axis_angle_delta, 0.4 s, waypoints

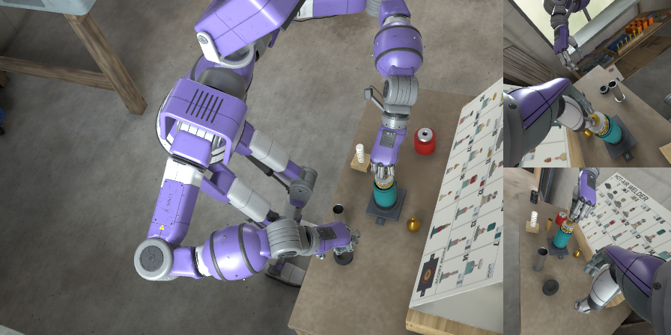R 382 -293 183, 1 0 -100, 71 71 1, 58, tips 15 10 124, 24 84 126, 6 83 125, -10 40 66. L 433 -50 180, 0 -2 -100, 8 100 -2, 6, tips 15 -36 125, 24 -58 125, 6 -58 126, -10 -40 66. Base. Camera 709 -817 1527, -38 42 -82, 91 35 -23

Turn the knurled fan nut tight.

right position: 0.0 0.0 0.0; rotation: -0.92 0.40 0.03 0.1; thumb: 0.0 0.0 0.0; index: 0.0 0.0 0.0; middle: 0.0 0.0 0.0; ring: 0.0 0.0 -0.1
left position: -0.2 0.0 0.0; rotation: 0.00 -0.01 1.00 39.0; thumb: 0.0 0.0 0.0; index: 0.0 0.0 0.0; middle: 0.0 0.0 0.0; ring: 0.0 0.0 0.0
base: 0.0 0.0 0.0
